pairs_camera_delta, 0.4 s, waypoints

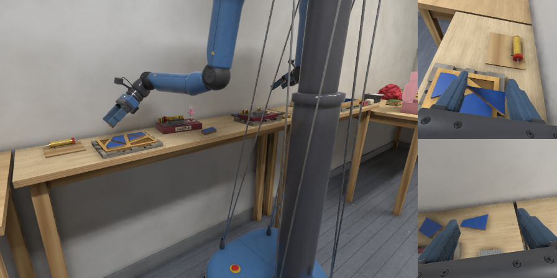R 422 -319 1479, -52 35 78, 77 -19 60, 94. L -384 -71 944, -61 75 -25, -59 -23 78, 62. Base. Camera 325, 0 -95 -31

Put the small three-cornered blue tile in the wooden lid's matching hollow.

R: position x=+0 y=+0 z=+0 | L: position x=-27 y=+52 z=-17 rotation rx=+1.6 ry=-0.2 rz=+0.4 grip=-10 | base forward=+0 left=+0 turn_left=+0.0
